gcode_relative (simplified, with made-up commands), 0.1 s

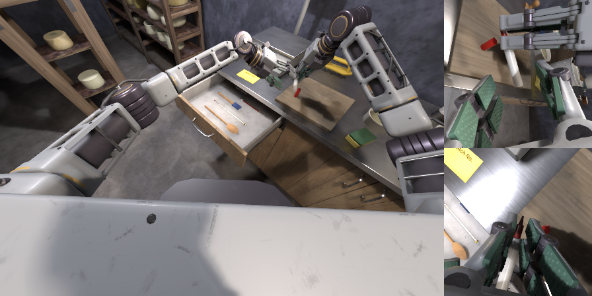R 727 -313 292, 36 14 -92, -24 -94 -24, 15. L 665 -232 313, 1 -87 -50, -16 -49 85, 55. Camera 96 1 695, 51 2 -86, 5 -100 0

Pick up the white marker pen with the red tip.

T1 G91 G1 X0.0 Y0.0 Z0.0 A0.0 B0.0 C0.0 S0.0
T2 G91 G1 X-0.3 Y-3.1 Z-2.0 A0.0 B0.0 C0.0 S43.8
